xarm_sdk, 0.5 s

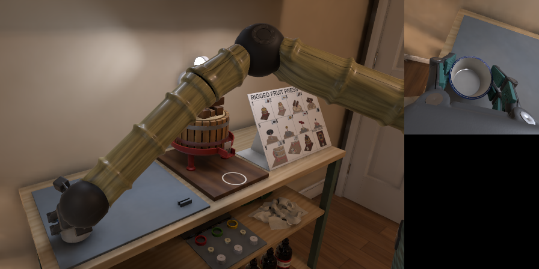R 840 259 798, 73 -23 -64, -31 -95 0, 74. Camera 227 542 1274, 56 -74 -37, -79 -62 3
arm.set_servo_cartesian([839.7, 258.6, 797.5, -179.9, -50.0, -17.9])
arm.set_gripper_position(559)

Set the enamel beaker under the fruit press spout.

arm.set_servo_cartesian([812.8, 184.1, 849.0, -179.5, -50.1, -19.8])
arm.set_gripper_position(488)
